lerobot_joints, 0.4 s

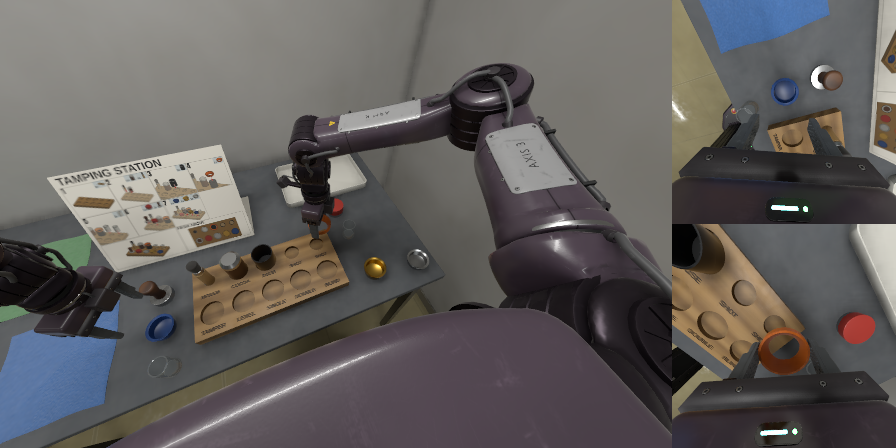R joints 99 26 -113 91 -71 8 99, 502 -116 117, -1 0 -100, 83 -56 -1, 67. L joints 137 69 -147 119 -72 7 -157, 394 346 163, 0 0 -100, 94 -35 0, 70. Torso joints 776. Base. Camera 124 -25 657, 54 -21 -81, -36 -93 0
{"right_j1.pos": 98.8, "right_j2.pos": 26.4, "right_j3.pos": -112.8, "right_j4.pos": 91.2, "right_j5.pos": -71.0, "right_j6.pos": 7.7, "right_j7.pos": 98.8, "right_grip.pos": 61, "left_j1.pos": 136.5, "left_j2.pos": 69.1, "left_j3.pos": -146.5, "left_j4.pos": 118.8, "left_j5.pos": -72.3, "left_j6.pos": 7.3, "left_j7.pos": -157.1, "left_grip.pos": 63, "t1.pos": 776.3, "forward.pos": 0.0, "left.pos": 0.0, "turn_left.pos": 0.0}

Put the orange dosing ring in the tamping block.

{"right_j1.pos": 99.7, "right_j2.pos": 11.4, "right_j3.pos": -112.9, "right_j4.pos": 85.2, "right_j5.pos": -69.5, "right_j6.pos": 11.2, "right_j7.pos": 107.1, "right_grip.pos": 58, "left_j1.pos": 136.5, "left_j2.pos": 69.1, "left_j3.pos": -146.5, "left_j4.pos": 118.9, "left_j5.pos": -72.3, "left_j6.pos": 7.3, "left_j7.pos": -157.1, "left_grip.pos": 63, "t1.pos": 776.4, "forward.pos": 0.0, "left.pos": 0.0, "turn_left.pos": 0.0}
